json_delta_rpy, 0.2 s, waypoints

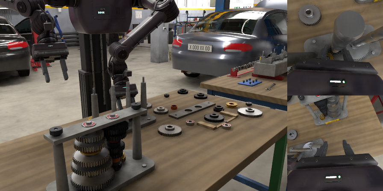R 456 -353 244, 57 0 -82, 0 -100 0, 50. L 434 -71 50, 56 -7 -82, -13 -99 0, 46. Base. Camera 1357 -560 439, -82 50 -29, 52 85 -1

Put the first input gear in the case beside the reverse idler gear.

{"right": {"position": {"x": 0.0, "y": -0.6, "z": 0.0}, "rotation": {"roll": 0.2, "pitch": 0.0, "yaw": -0.2}}, "left": {"position": {"x": -21.9, "y": 2.5, "z": 15.4}, "rotation": {"roll": 0.0, "pitch": 0.4, "yaw": -0.7}}, "base": {"forward": -0.1, "left": 0.1, "turn_left": 0.0}}
